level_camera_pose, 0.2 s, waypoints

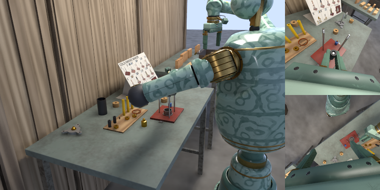R 372 237 1352, 0 100 0, -76 0 -65, 110. L 133 480 1291, -7 61 79, 100 0 9, 17. Base. Camera 654, -1 36 93, 100 4 0
R593559588500600500424500435110 L533620573493561579600500509017 B500500500

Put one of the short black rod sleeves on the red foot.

L533631573493561579600500509013
